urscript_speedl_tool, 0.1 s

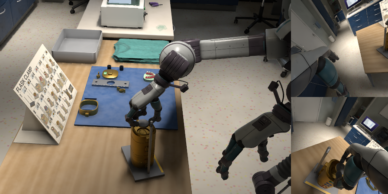R 25 826 1093, 0 100 -1, -95 0 -32, 21, tips 25 29 134, 25 86 135, 9 55 79. L 302 697 757, -1 100 0, 91 1 41, 119, tips 22 14 152, 30 -130 154, 6 -130 154. Base. Camera 1019, 2 54 84, 100 -4 0

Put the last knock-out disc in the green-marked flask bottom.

speedl(in_tool([0.013, -0.002, 0.014, 0.00, 0.00, 0.00]), a=5) # right
rq_move(243) # right
set_thumb([0.000, 0.000, 0.000]) # right
set_index([0.000, 0.000, 0.000]) # right
set_middle([0.000, 0.000, 0.000]) # right
speedl(in_tool([0.000, 0.000, 0.000, 0.00, 0.00, 0.00]), a=5) # left
rq_move(0) # left
set_thumb([0.000, 0.000, 0.000]) # left
set_index([0.000, 0.000, 0.000]) # left
set_middle([0.000, 0.000, 0.000]) # left
set_base([0.000, 0.000, 0.00])
